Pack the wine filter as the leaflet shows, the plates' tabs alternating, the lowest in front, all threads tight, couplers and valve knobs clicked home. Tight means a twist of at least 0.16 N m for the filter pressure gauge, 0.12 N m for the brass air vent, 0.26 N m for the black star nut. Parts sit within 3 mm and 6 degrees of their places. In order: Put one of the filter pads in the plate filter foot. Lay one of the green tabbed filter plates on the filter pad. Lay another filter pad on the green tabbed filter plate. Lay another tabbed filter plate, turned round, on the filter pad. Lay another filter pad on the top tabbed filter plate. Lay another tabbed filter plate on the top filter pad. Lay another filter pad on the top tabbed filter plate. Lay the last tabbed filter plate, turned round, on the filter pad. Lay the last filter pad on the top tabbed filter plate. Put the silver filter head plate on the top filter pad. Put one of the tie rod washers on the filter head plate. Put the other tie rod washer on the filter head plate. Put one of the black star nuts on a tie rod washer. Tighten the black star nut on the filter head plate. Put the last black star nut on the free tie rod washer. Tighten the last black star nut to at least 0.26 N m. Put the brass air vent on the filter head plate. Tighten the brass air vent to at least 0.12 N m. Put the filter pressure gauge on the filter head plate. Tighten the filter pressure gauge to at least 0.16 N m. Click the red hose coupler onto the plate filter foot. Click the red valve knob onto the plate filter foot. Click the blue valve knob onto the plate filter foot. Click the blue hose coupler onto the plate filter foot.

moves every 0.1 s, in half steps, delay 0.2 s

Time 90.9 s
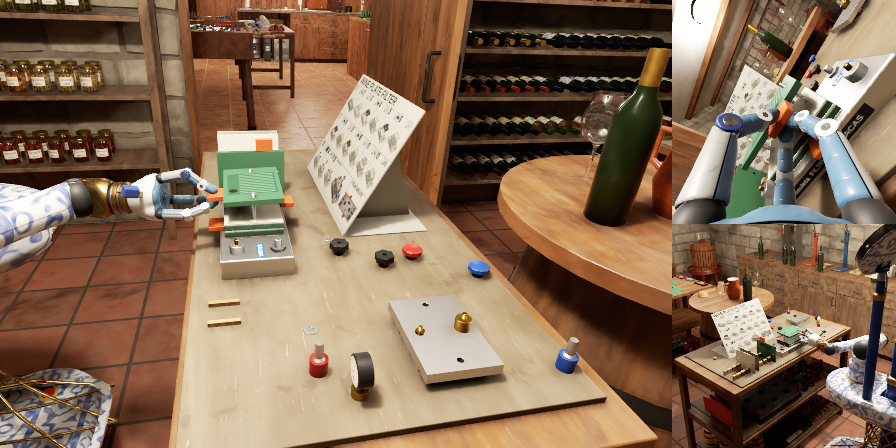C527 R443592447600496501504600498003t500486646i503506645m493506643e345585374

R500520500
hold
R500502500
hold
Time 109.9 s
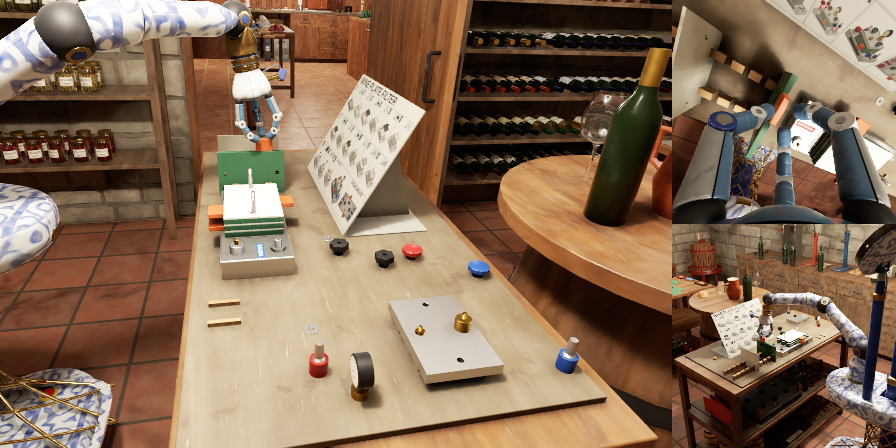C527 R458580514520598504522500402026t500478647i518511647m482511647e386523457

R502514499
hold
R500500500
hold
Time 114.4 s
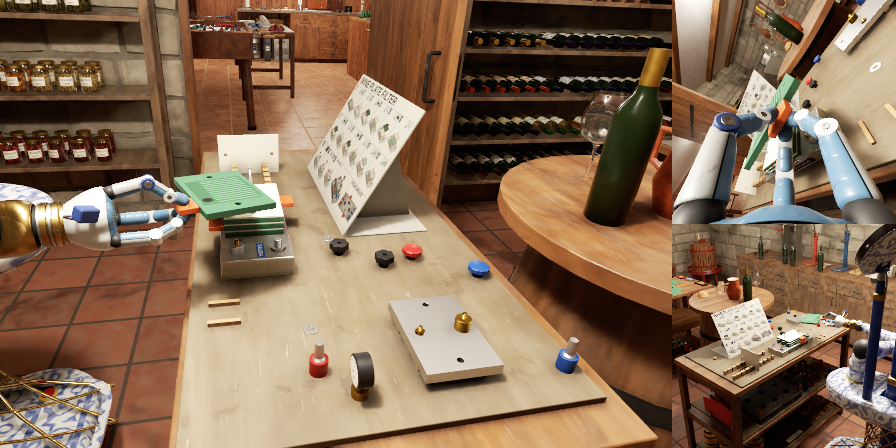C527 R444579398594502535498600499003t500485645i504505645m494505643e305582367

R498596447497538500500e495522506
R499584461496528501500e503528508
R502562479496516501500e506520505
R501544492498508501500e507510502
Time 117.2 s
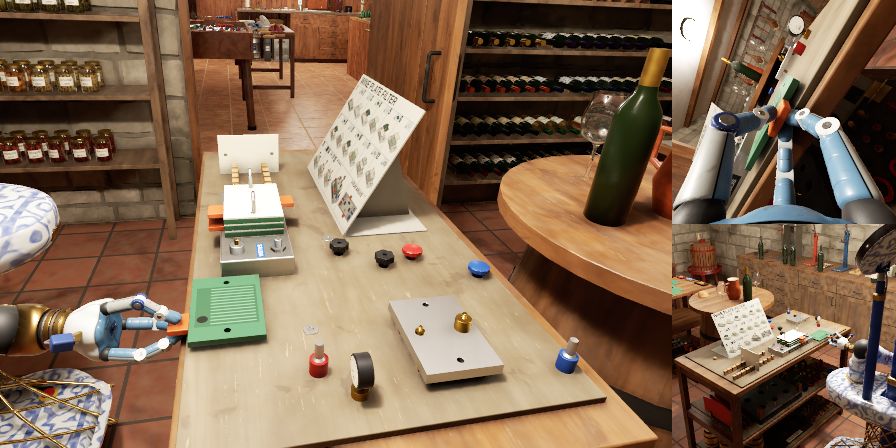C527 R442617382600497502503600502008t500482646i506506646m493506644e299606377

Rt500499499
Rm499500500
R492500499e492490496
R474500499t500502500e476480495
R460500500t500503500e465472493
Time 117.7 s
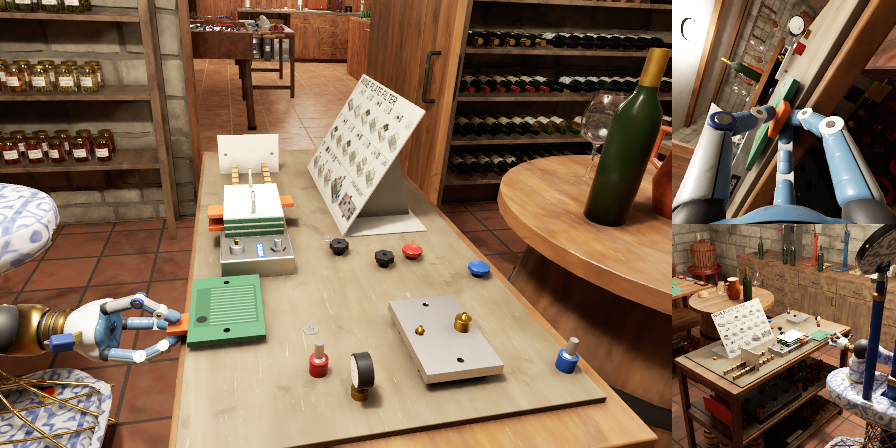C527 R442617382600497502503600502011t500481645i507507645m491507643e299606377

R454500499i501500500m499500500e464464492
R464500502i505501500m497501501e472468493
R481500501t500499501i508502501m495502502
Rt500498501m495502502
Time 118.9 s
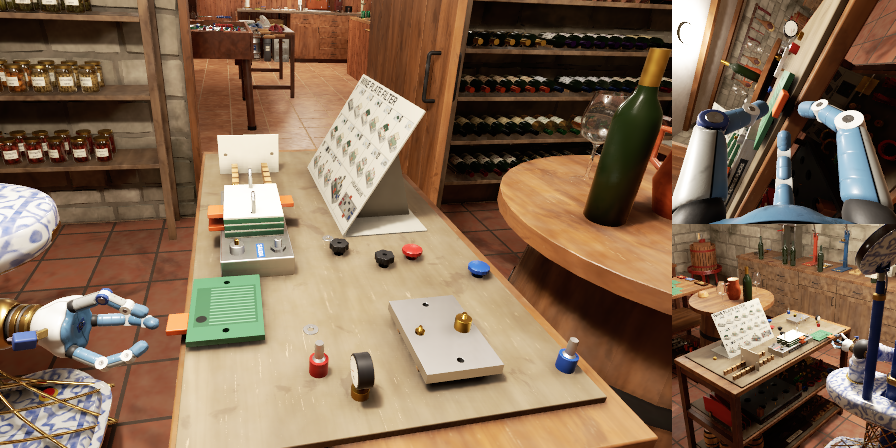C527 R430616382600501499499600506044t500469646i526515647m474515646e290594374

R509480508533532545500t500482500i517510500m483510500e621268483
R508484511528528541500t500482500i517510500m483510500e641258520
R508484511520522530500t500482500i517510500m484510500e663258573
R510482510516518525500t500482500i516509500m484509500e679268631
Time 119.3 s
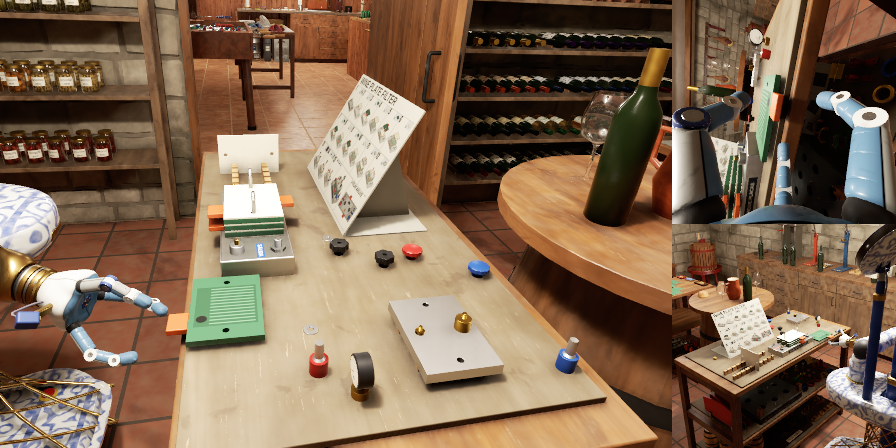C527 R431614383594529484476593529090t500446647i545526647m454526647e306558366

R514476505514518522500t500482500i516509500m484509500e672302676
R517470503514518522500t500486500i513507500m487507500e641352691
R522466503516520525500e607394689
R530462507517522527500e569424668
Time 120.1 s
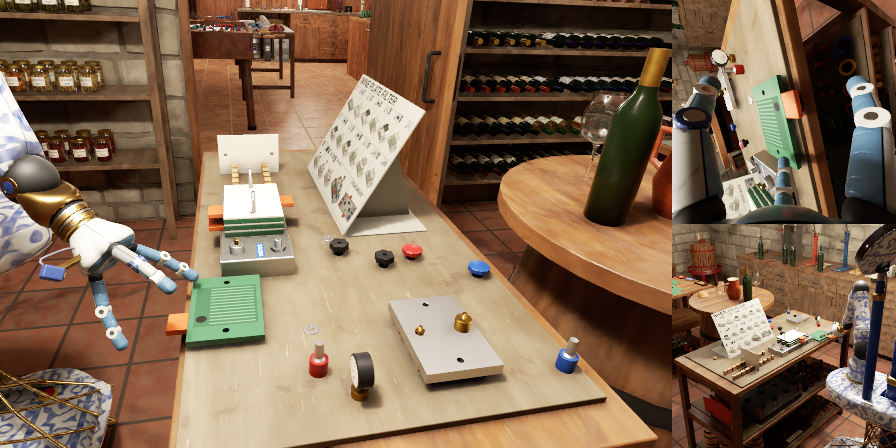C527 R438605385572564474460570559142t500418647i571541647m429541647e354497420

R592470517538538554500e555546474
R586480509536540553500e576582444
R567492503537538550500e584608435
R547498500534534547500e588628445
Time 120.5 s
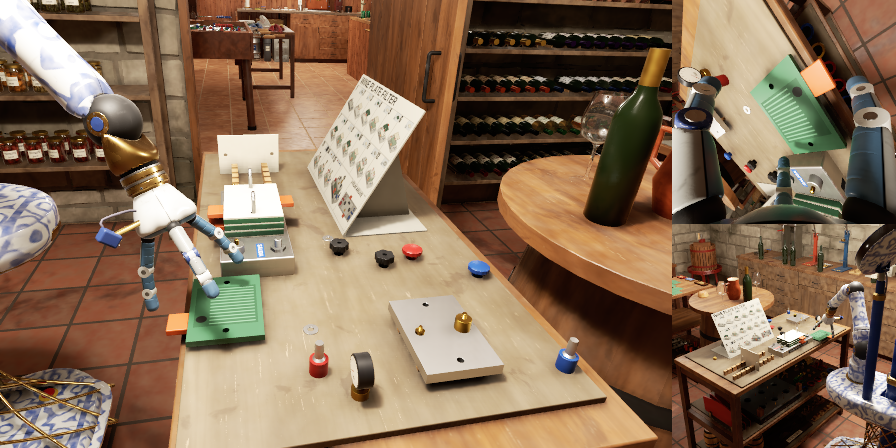C527 R454599389540589478459538583142t500418647i571541647m429541647e360500424

R528500497529528539500e580628463
R515504497523522531500e567622483
R503512498516514518500e543588491
R499524498507506510500e520552493
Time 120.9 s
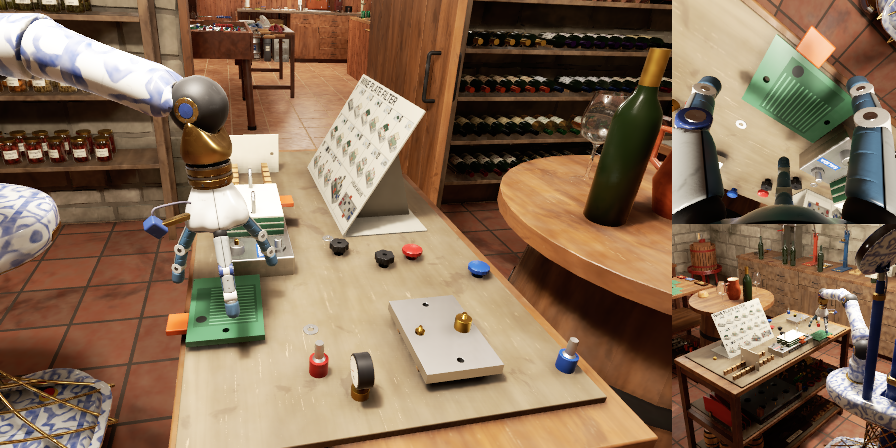C527 R462598389507600495474507596142t500418647i571541647m429541647e378524414

R498522497
hold
R500502500500500500500
hold
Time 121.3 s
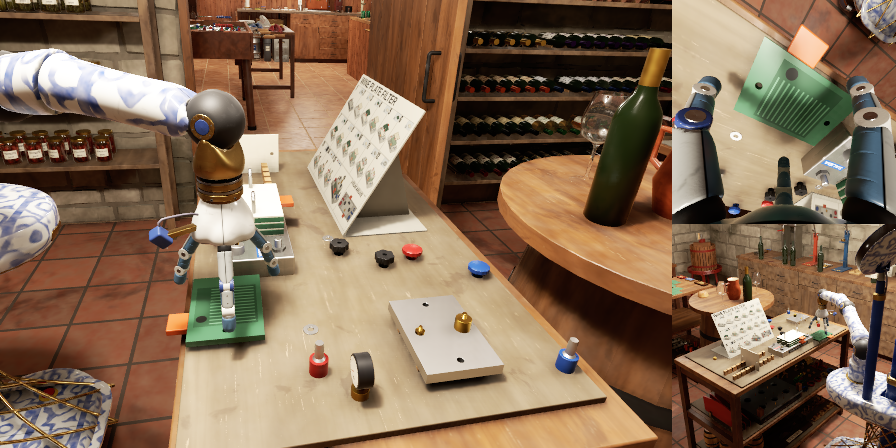C527 R461602389500600500478500598142t500418647i571541647m429541647e383537412

hold
R496510501500502500500
R490528503e486494481
R490536503e484500475
R496534501e490510480
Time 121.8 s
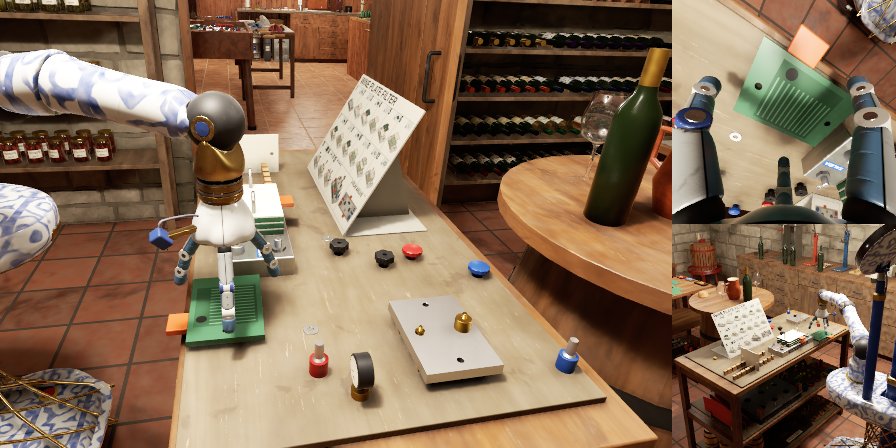C527 R461603389500600500479500598142t500418647i571541647m429541647e383537412

R500530500e499514488
R500530500
R500520500
hold
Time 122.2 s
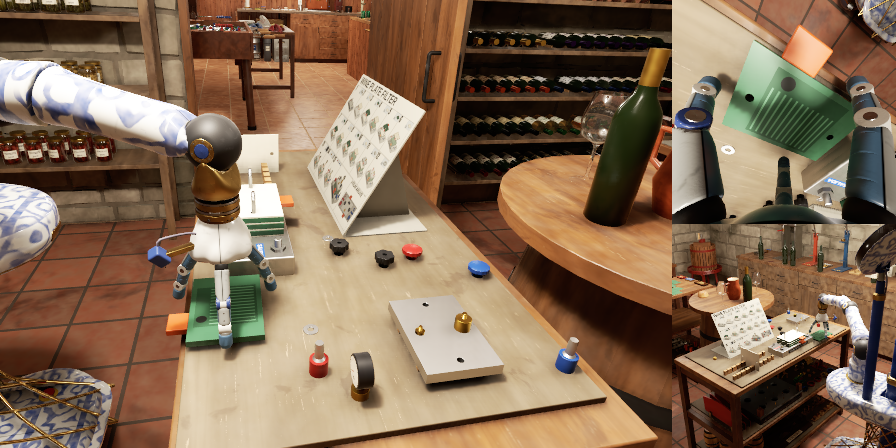C527 R460610390500600500479500598142t500418647i571541647m429541647e381538408

hold
Rt500501500i499500500m501500500
Rt500507500i494497500m506497500
Rt500512499i490494499m510494499
Rt500511499m509495499
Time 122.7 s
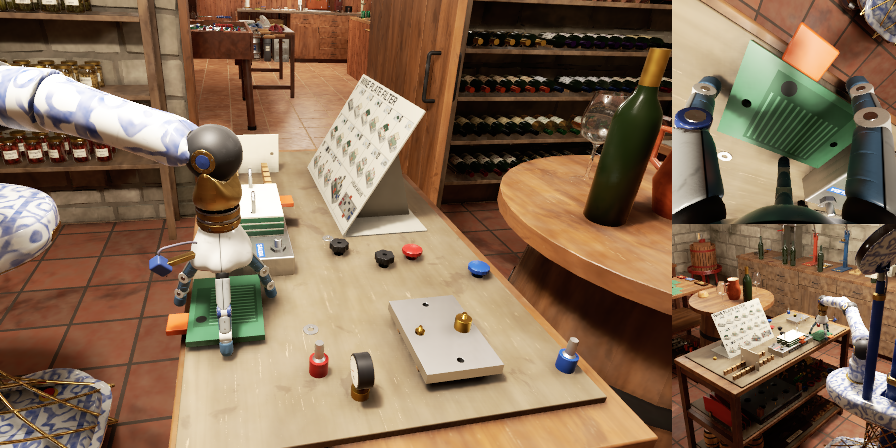C527 R460613390500600500479500598142t500419647i571540647m430541647e382539407

Rt500509499i492496499m509495499
Rt500504501i499500500m501499500
Rt500507503i483491503m516491503
Rt500518504i468482502m532482502
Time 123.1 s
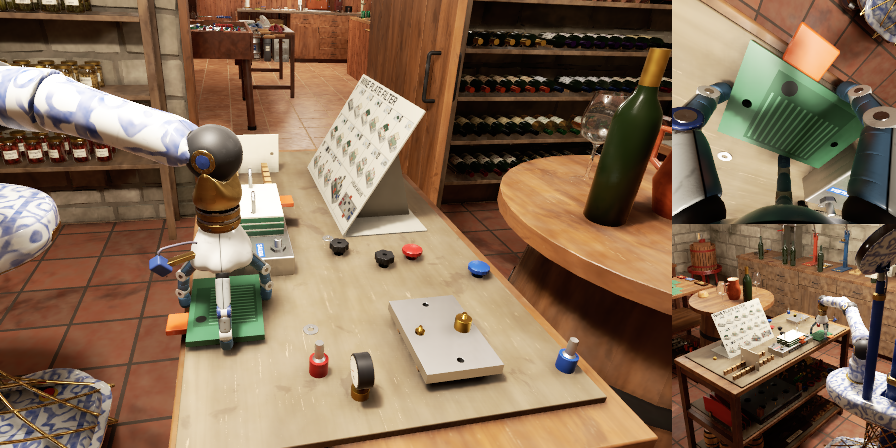C527 R460613390500600500479500598125t500430646i562535646m439535646e382539407

Rt500527502i458476498m542477498
R500492500i459479497
R500478500t500527501m540480497
R500458503500488500500
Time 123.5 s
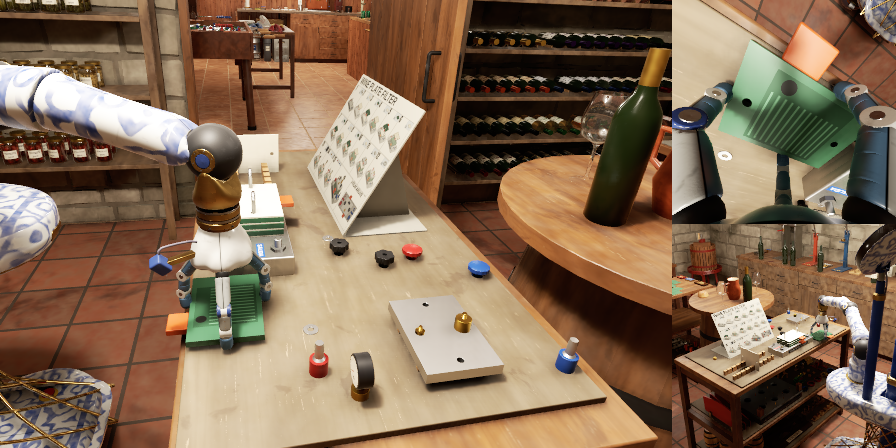C527 R460612390500600500479500598120t500432648i560532647m440532647e381539407

R501442504500470500500m540481497
R501426512500450500500
R500412520500434500500
R500408537500424500500
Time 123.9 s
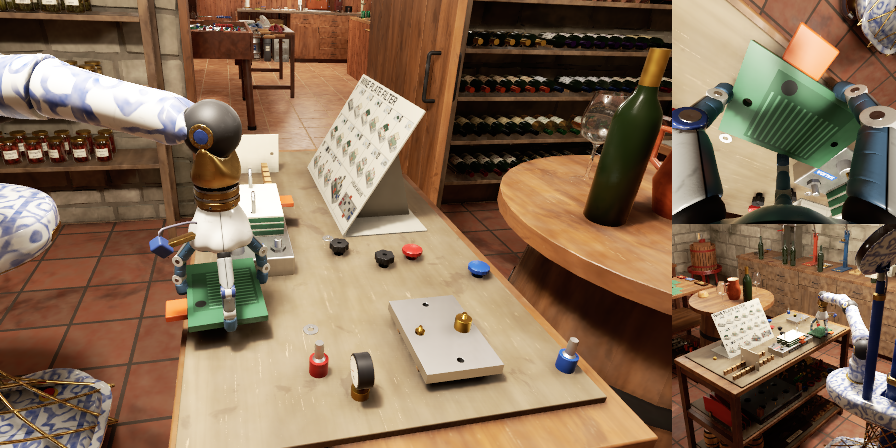C527 R460603390500600500466500594120t500432648i560532647m441532647e381536408

R500416554500418500500
R502428570500416500500
R501440586500416500500
R502456600500414500500
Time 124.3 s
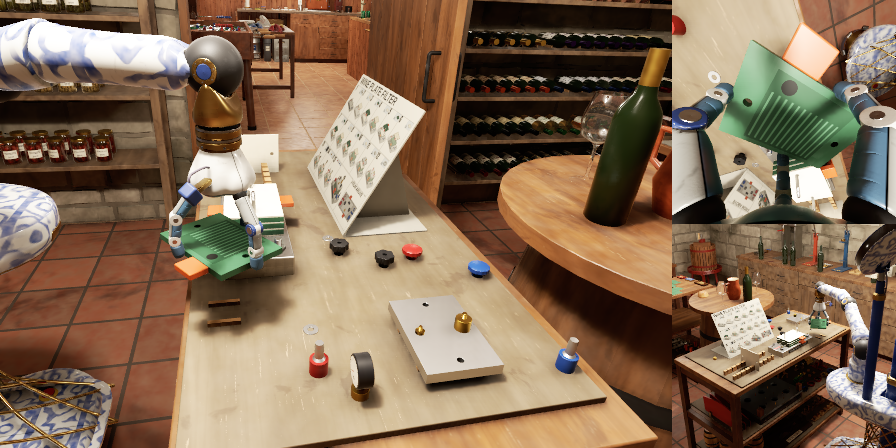C527 R460585399500600499421501561120t500432648i560532647m441533647e380530412

R502466608502414499500
R502478613503416500500t500526501i458481497m541481497
R501488616501416502500
R503494615500416500500
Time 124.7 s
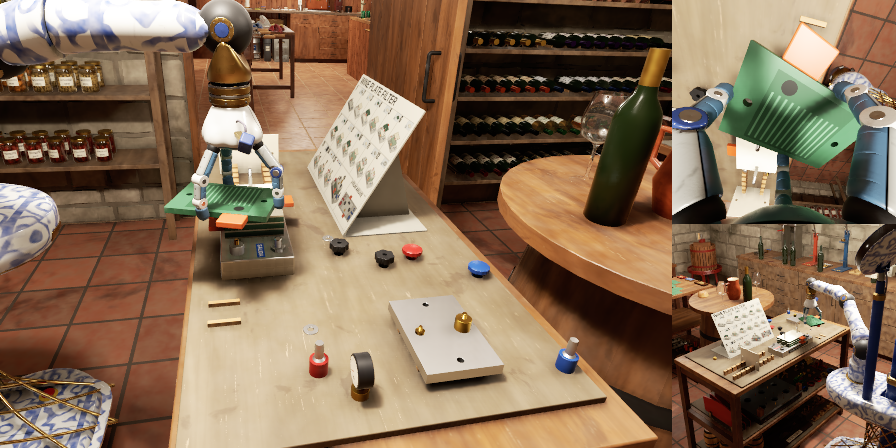C527 R461577420501600500400501504120t500432648i560532647m441533647e379523418

R501496609500416500500
R499500600502416499500
R499502590502416499500
R499500576502416499500
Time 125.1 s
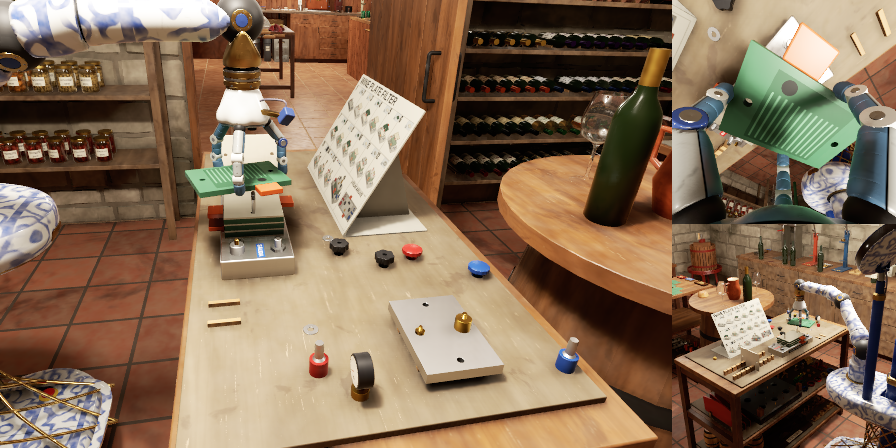C527 R461576444500600499416500445120t500432648i560533647m441533647e382522426

R498496564500414500500
R497496547500416500500t500525501i458481497m542482497
R498496534500418500500
R497498520500426500500
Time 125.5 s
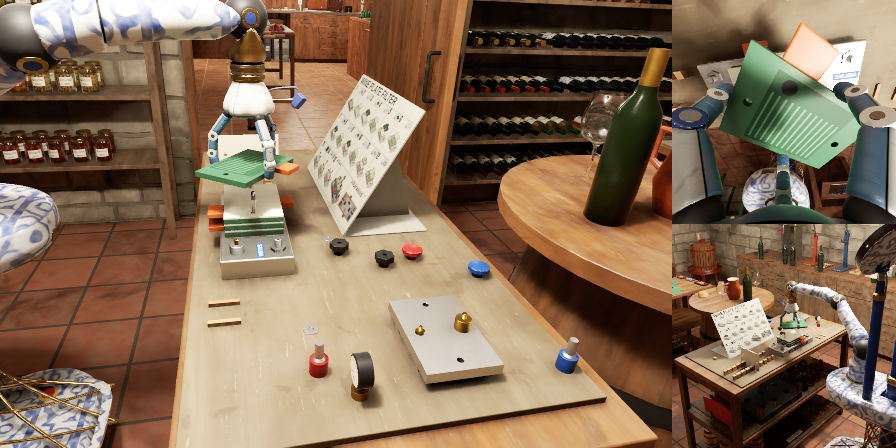C527 R461576459500600500464500407120t500432648i560533647m441533647e384523431

R497500510502438499500
R498506504502456499500
R500512500500474500500
R500510500
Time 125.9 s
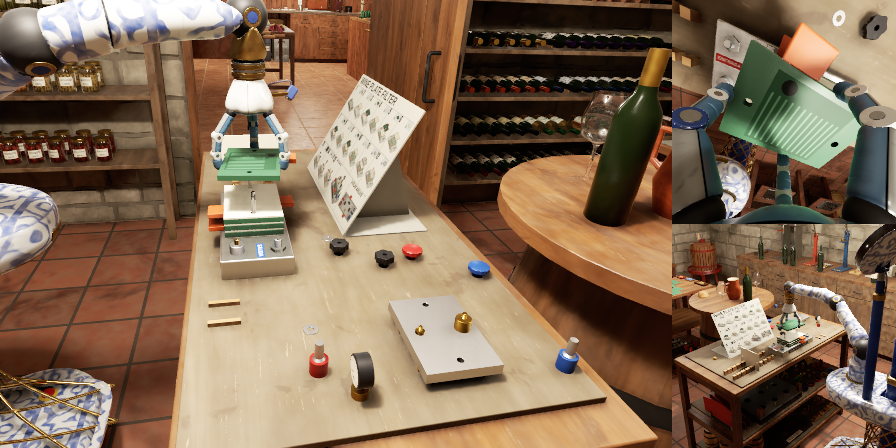C527 R460576463501600500513500401120t500432648i560533647m441533647e385524432

R500504500500496500500
hold
hold
R494512499501502502500i457482497m542483497
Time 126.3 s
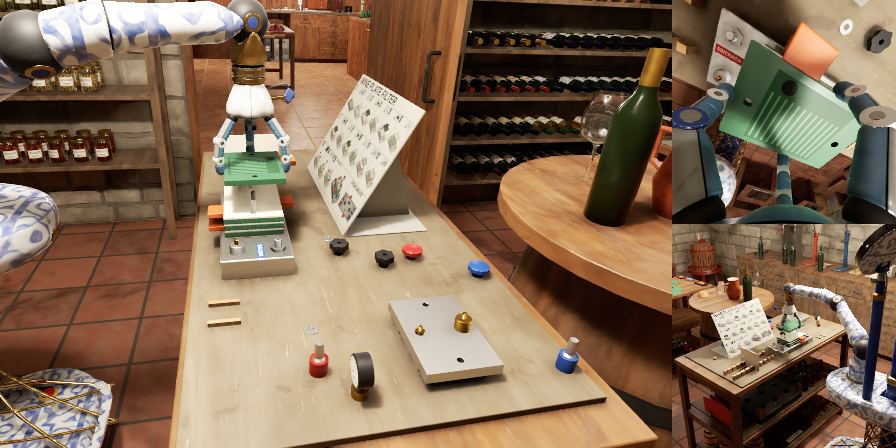C527 R460578463501600500522500402120t500432648i560533647m441533647e385525431

R492522499
R493516498
R497504500
hold
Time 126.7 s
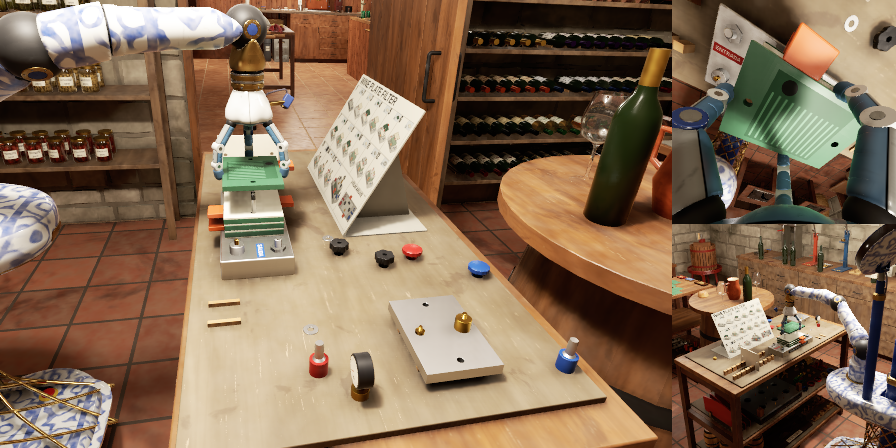C527 R459581463500600501521501402120t500432648i560533647m441533647e385526430

hold
R500502500
R500506500
R500510500498500501500t500524501i456482497m543482497
R500510500
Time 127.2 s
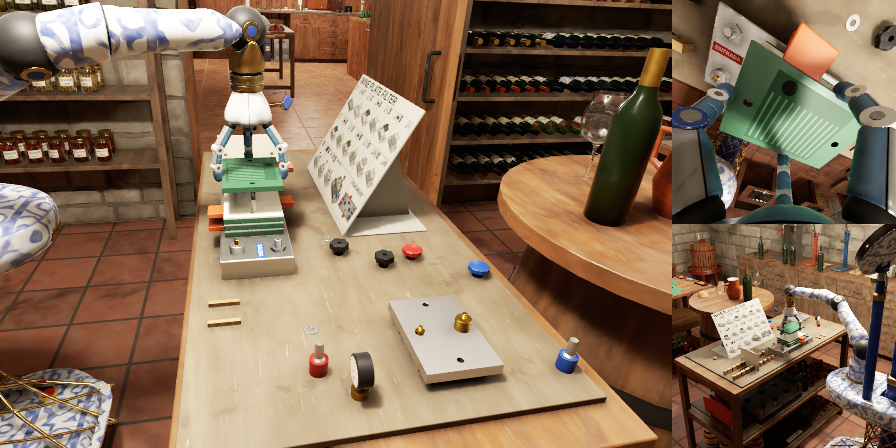C527 R459581463500600501521501402120t500432648i560533647m441533647e385526429

R500510503
R500510500
R500510500
R499510498
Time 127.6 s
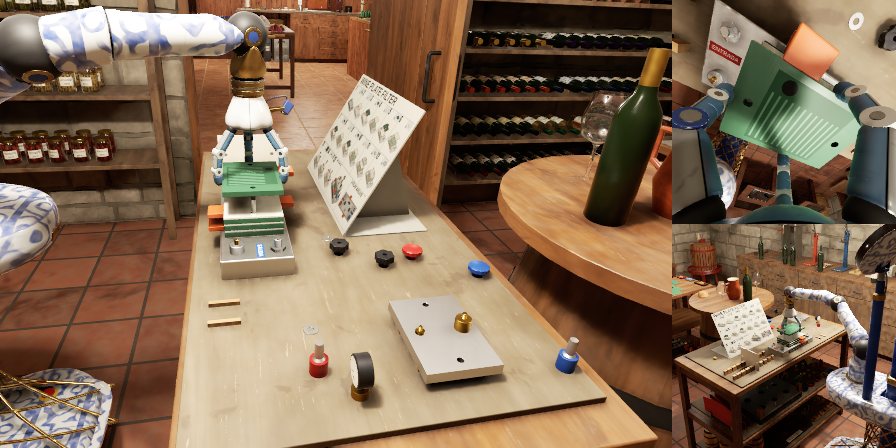C527 R459583463499600500521500402120t500432648i560533647m441533647e386526429

R499510498
R500510500t500523501i455481497
R498512501
R498512501
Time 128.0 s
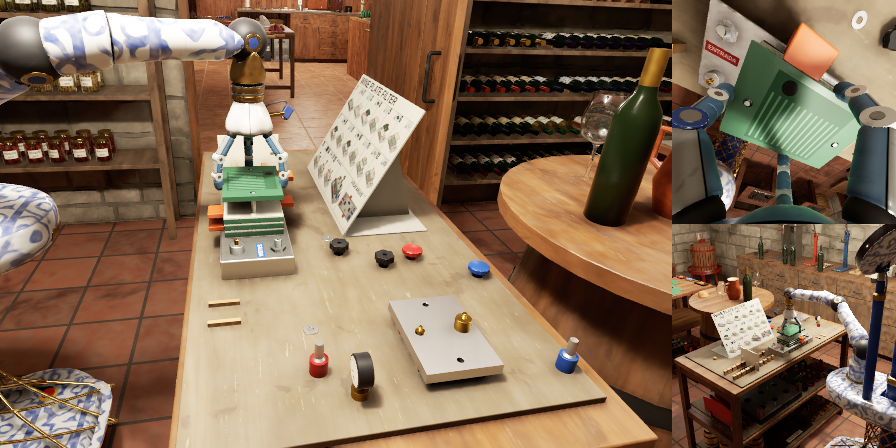C527 R459586463499600500521500402120t500432648i560533647m441533647e386527429

R500510500
R500510500
R500510500
R499510498
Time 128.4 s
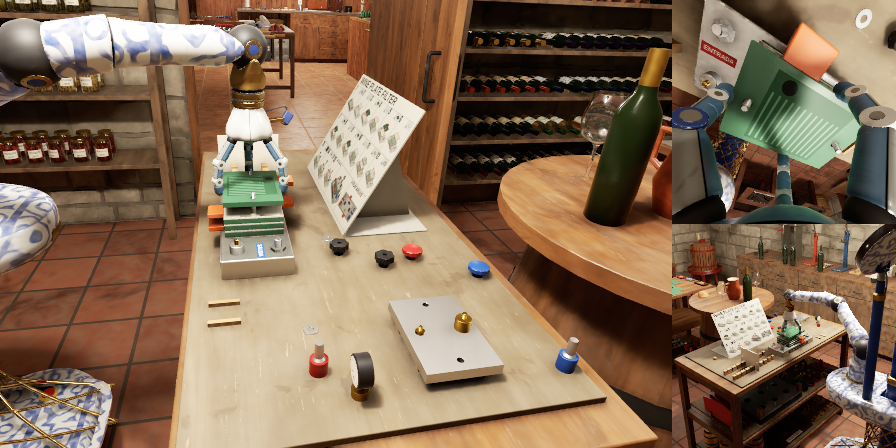C527 R459589463499600500521500402120t500432648i560533648m441533647e386528428

R500510500
R500510500t500522501i454481496m544483497
R498510501
R498510501
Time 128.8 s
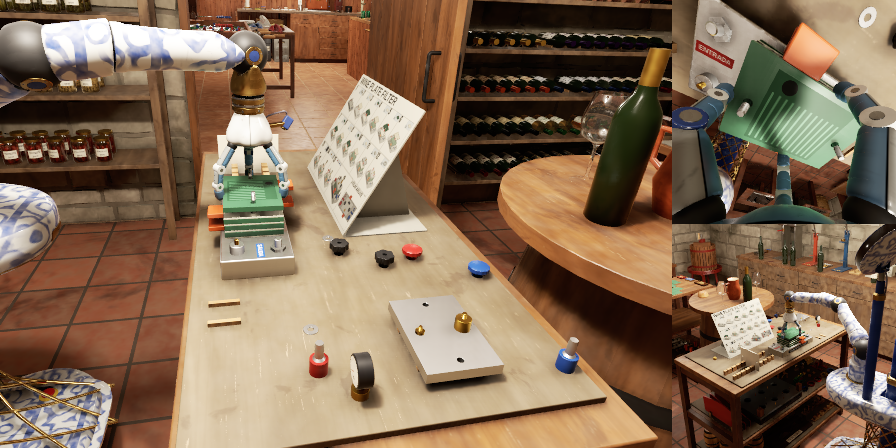C527 R459591463499600500521500402120t500432648i560533648m441533647e386529427

R500508500
hold
hold
hold
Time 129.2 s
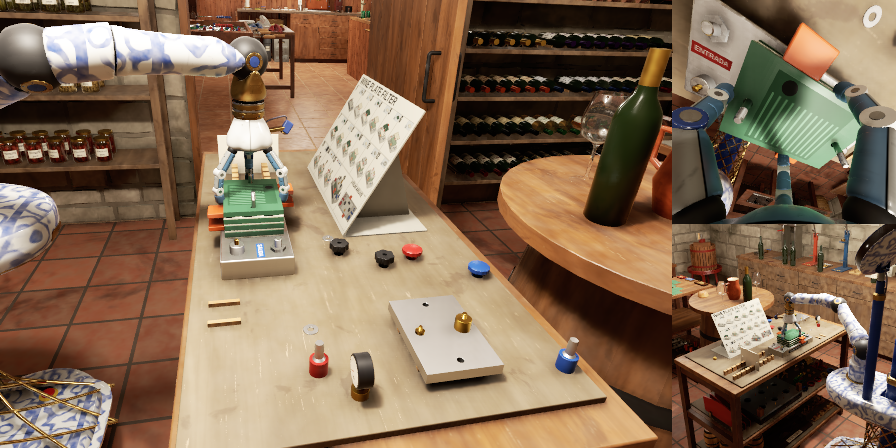C527 R459593463499600500521500402120t500432648i560533648m441533647e386529427

hold
hold
R499500498
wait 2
Rt501520501i455480496m542481497
Rt500509501i478491502m521492502
Rt500499500i500500501m500500501
Ri501501500m499501500
Rt500499500i501501500m499501500
Rt500498500i501501500m499501500
Rt500497500i502501500m498501500
Rt500494499i505504500m495504500
Rt500495499m496503500
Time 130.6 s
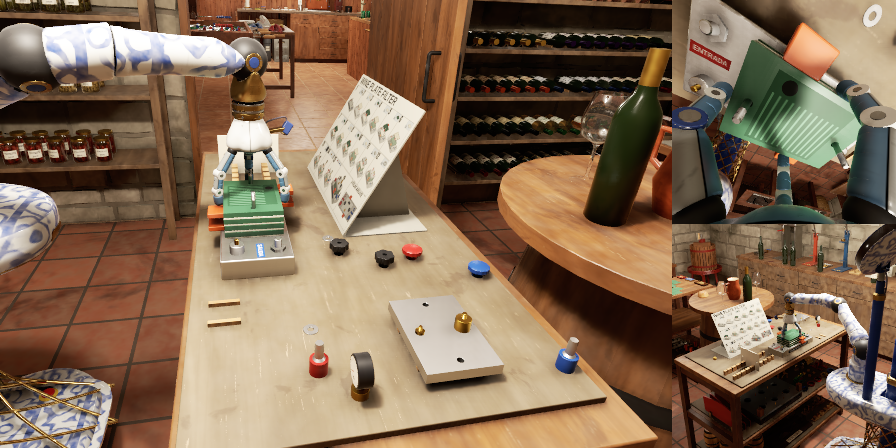C527 R459594462499600500521500402127t500429648i563535647m438535647e386529427

Ri501502500
hold
R500494500i499500499
R500486500
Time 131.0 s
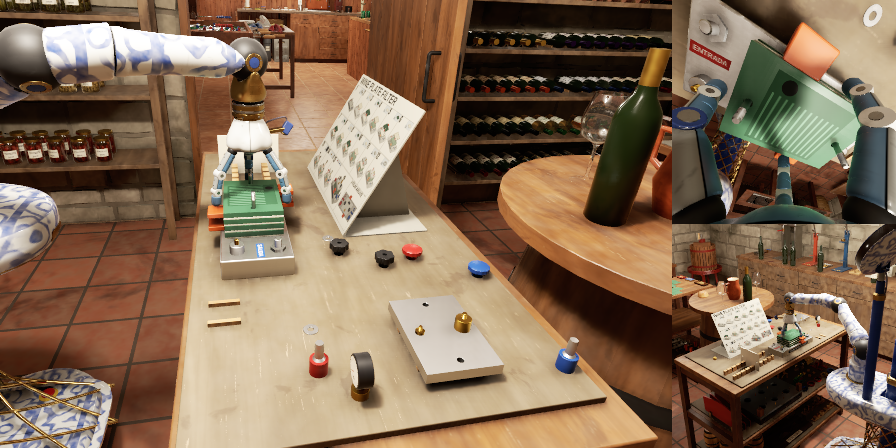C527 R459594462499600500521500402137t500424647i567538647m433538647e386529427

R500486500m500500499
R500492500
hold
hold
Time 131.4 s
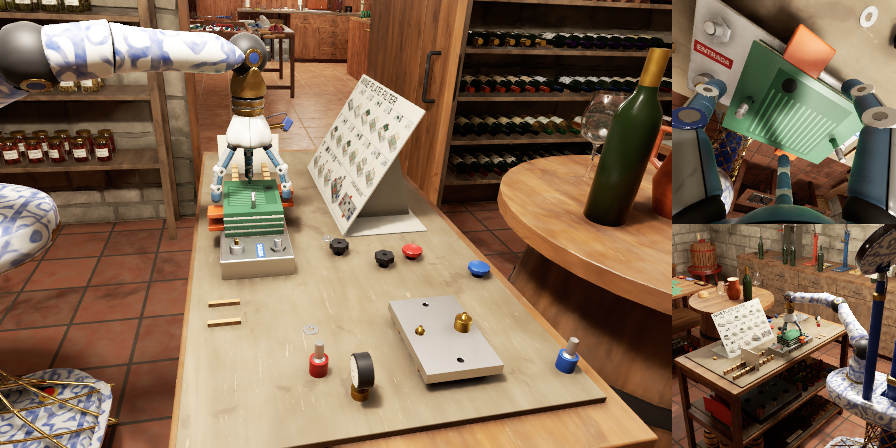C527 R459591462499600500521500402137t500423647i566538646m434538647e386529427

R500498500i499500500m501500500
R500488503500500497500t500506499i494497500m506497500
R496476508501502494500t500511499i489494500m511494500
R490476527501504494500t500511499i489494500m511494500
R486482545500504493500t500508500i490494500m511494500
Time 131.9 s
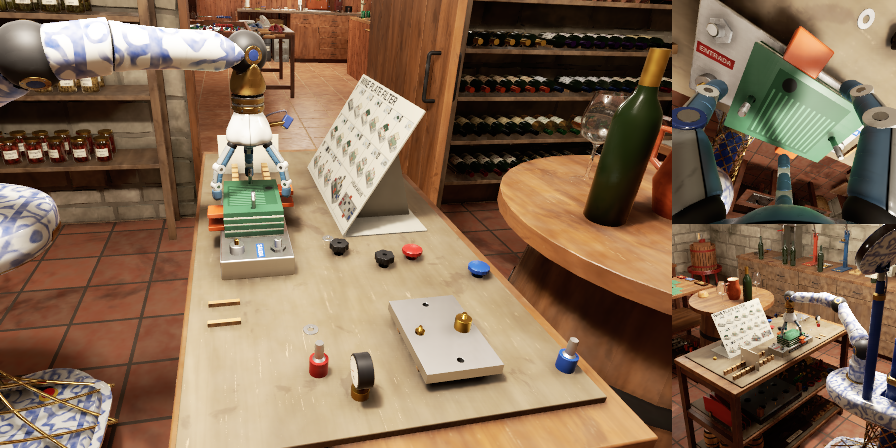C527 R459590463501600500521500402130t500427647i563536647m437536647e386528427

R484488559500506493500t500505500i489494500m511494500
R479488563501506494500t500505500i489494500m511494500
R479488563500506497500t500506500i489494500m511494500
R480488564499506498500t500508500i489494500m511494500
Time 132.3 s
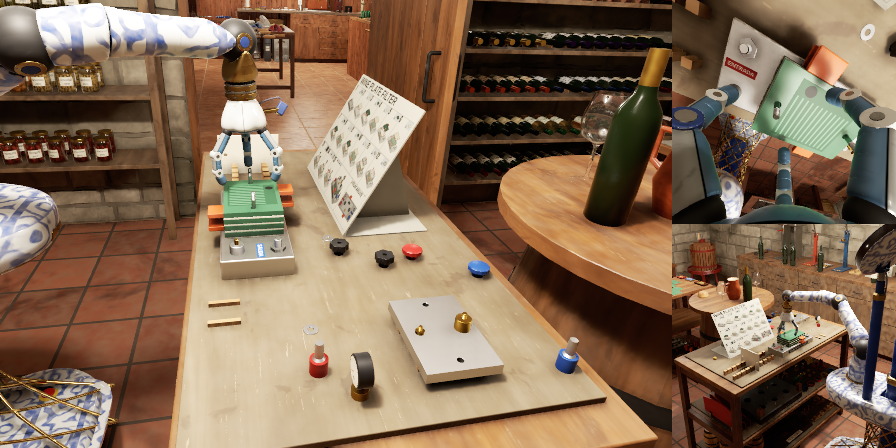C527 R456586472506600500517499401102t500437646i550529646m451529646e384524429

R480490564499506498500t500509500i490494500m510494500
R481490561499504498500t500509500i490494500m510494500
R481488561499504498500t500509500i490494500m510494500
R479490563500504497500t500510500i490494500m510494500
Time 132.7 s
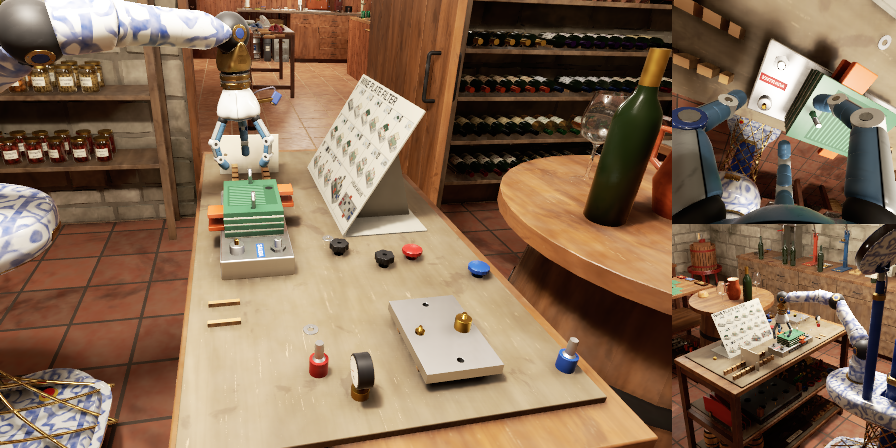C527 R452584486507600499513498401077t500447646i537522646m463522646e384521435

R479492563500504497500t500512500i490494500m510494500
R479490563t500512500i490494500m510494500
R479490563500502497500t500512500i491495500m509495500
R479490563499502496500t500512500i496497500m504497500
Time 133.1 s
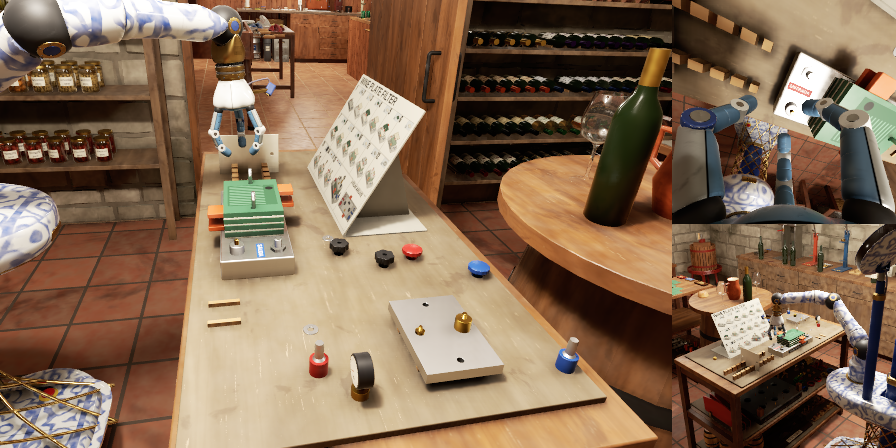C527 R448582499509600498510497401051t500460646i526515647m474515647e384519442

R479492563499500496500t500512500i497498500m503498500
R479492563501498494500t500503500
R479492563502498493500t500507497i486492494m514492494
R478492561502498493500t500502500i499499500m501500500
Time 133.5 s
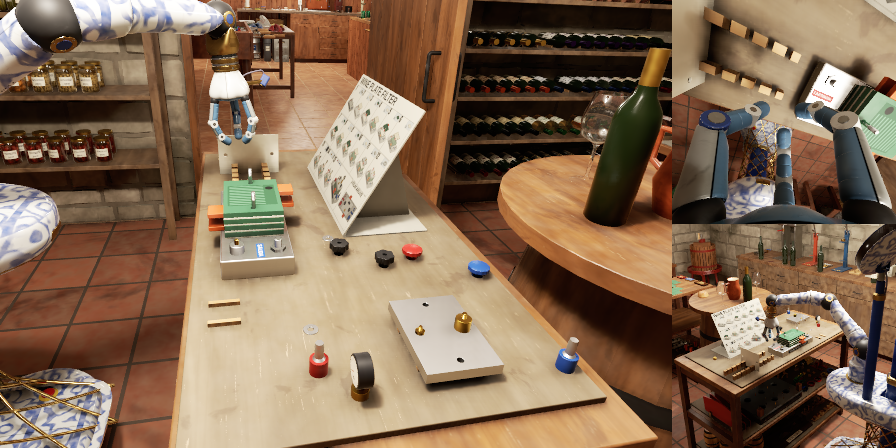C527 R443580512512599498510496401031t500474646i520511647m480511647e384518451

R476494562502496493500t500505499i495497498m505497498
R476494562502496493500t500513495i487492492m513493492
R476492562503494490500t500501501i504502502m496502502
R478494561504494489500t500498502i507504503m493504503
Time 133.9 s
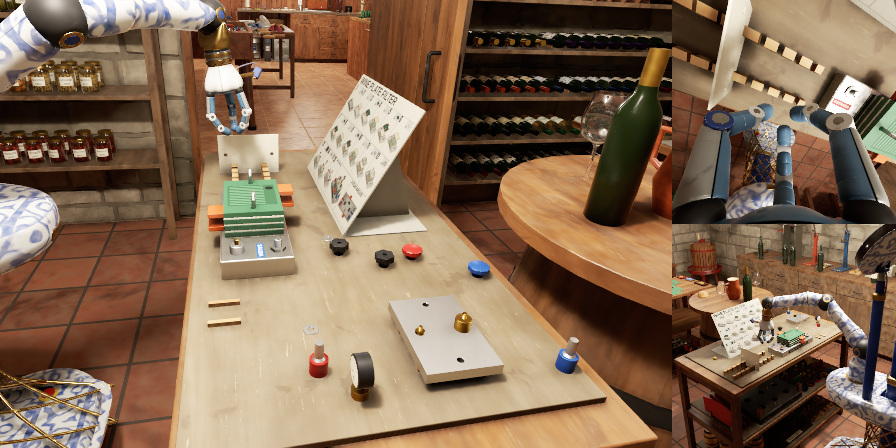C527 R439579525517599499512497401019t500478645i514508645m486508645e382517458

R476494562504492489500
R477496559504490489500
R479500555503490488500
R482504546504492489500
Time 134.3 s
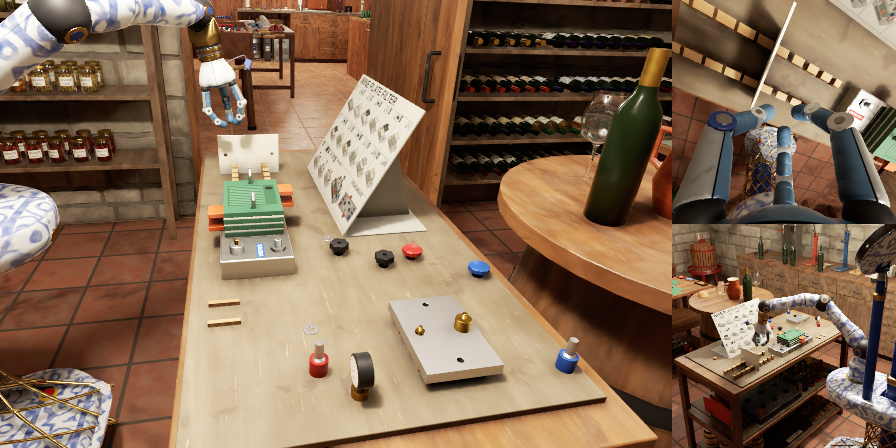C527 R434578538524597503516499401024t500479646i517509646m483510646e381516464

R491516529504494492500
R504526512
R508522501
hold
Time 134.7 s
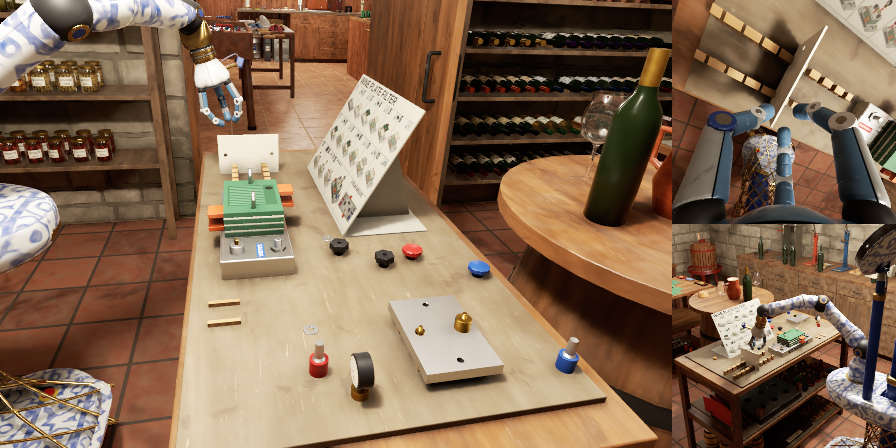C527 R432580546530595506521499402025t500479646i518510646m482510646e379516468

hold
hold
R508512497504500502500
R515526494507498502500
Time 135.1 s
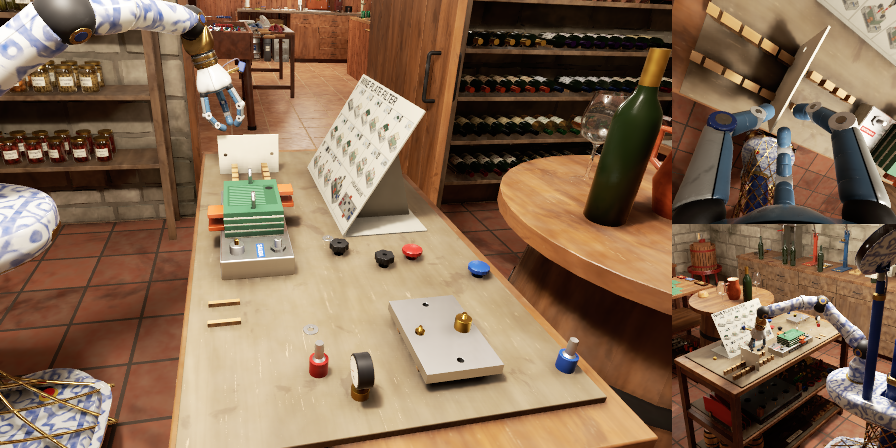C527 R432582546530595506522500402025t500479646i518510646m482510646e380517468

R517534493507498502500
R512532499
R510528503
R508524504
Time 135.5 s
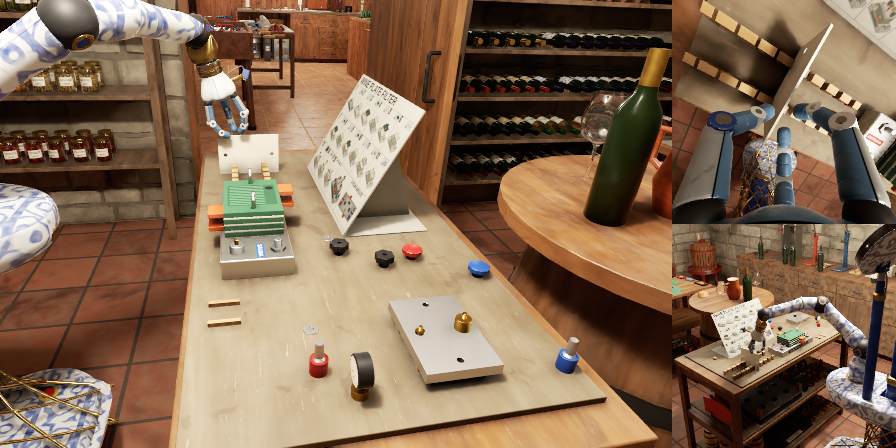C527 R435587545528595510522504403025t500479646i518510646m482510646e382519466

R506516501
hold
hold
hold
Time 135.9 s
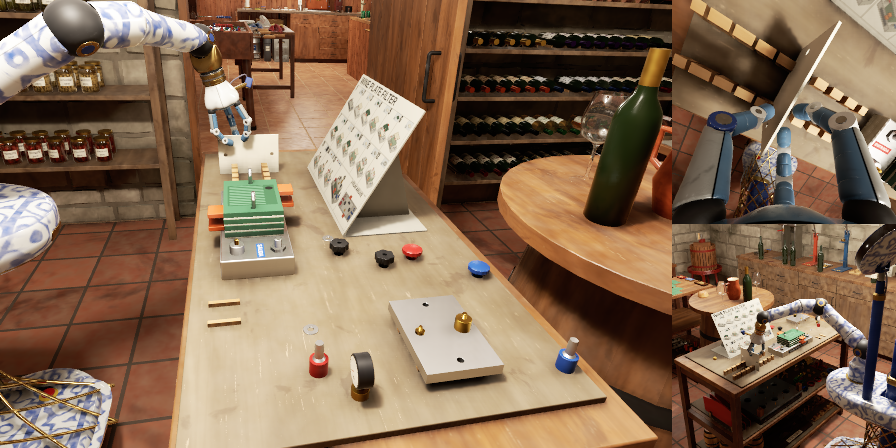C527 R436592546528595510522504403025t500479646i518510646m482510646e384522467

Rt500505500i496498500m504498500
hold
Rt500505500i496498500
Rt500505500i496498500m504498500
Rt500505500i496498500m504498500
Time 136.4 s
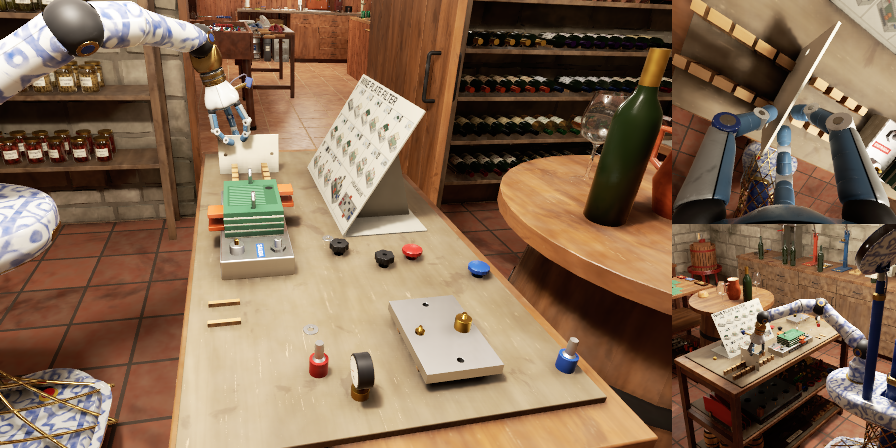C527 R436591546529595510522504403018t500483646i515509646m485509646e384522467

Rt500505500i496498500m504498500
Rt500505500i496498500m504497500
Rt500503500i496497500m504497500
Rt500499500i495497500m504497500
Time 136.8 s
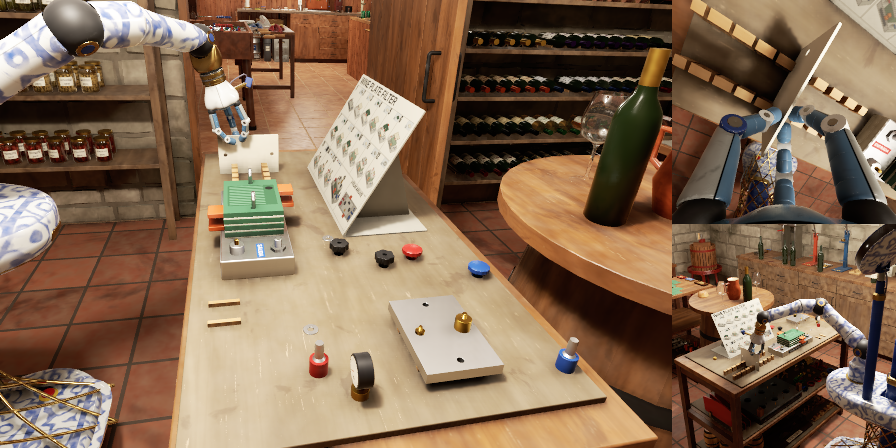C527 R436591546529595510522504403009t500488647i511507647m489507646e384521467

Ri495497500m500500499
Ri494496499m499500499
Rt500515493i484490489m516491490
Rt500527483i472483473m530482475
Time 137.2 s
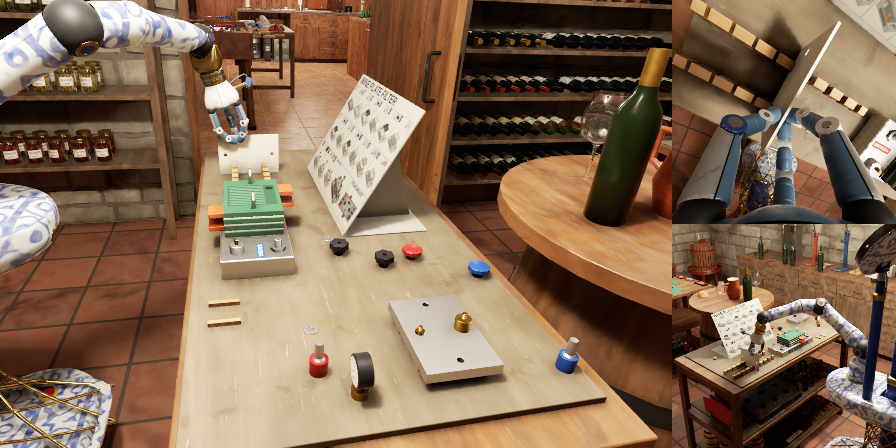C527 R436591546529595510522504403005t500487647i507505648m491505647e384521467

Rt500535474i464478458m538478461
R497486500i465479460
R494466499m535479463
R493450498t500532476
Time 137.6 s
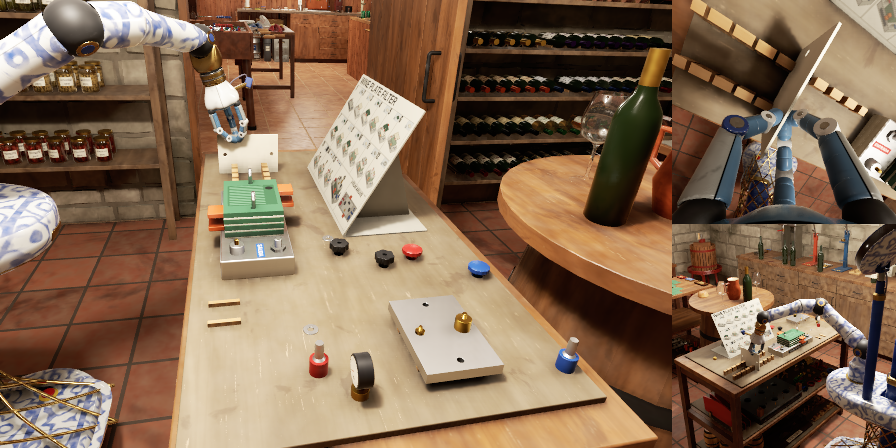C527 R436591546529595510522504403000t500491646i504504646m495504645e384522467

R493448498502502499500
R494456495506508495500
R495468486516516491500
R497474470527524483500
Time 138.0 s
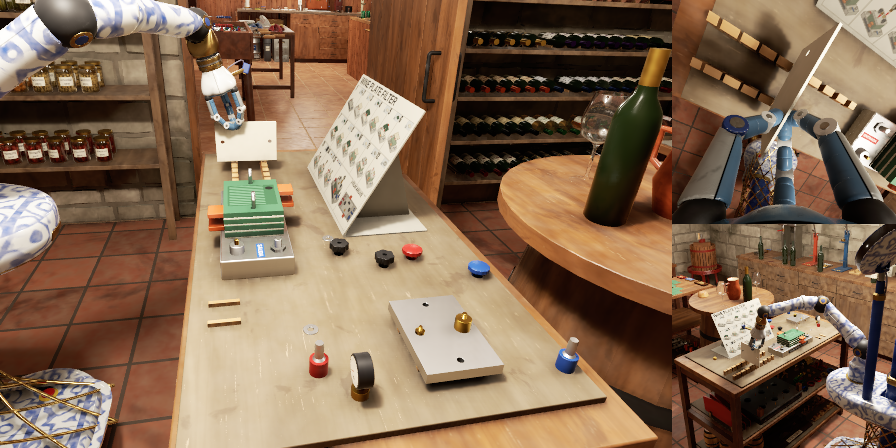C527 R435582546530595511521505402000t500491646i504504646m495504645e381518466

R498474447538532477500
R498476420545536474500
R502482399549540472500e397414414
R505488392547538473500
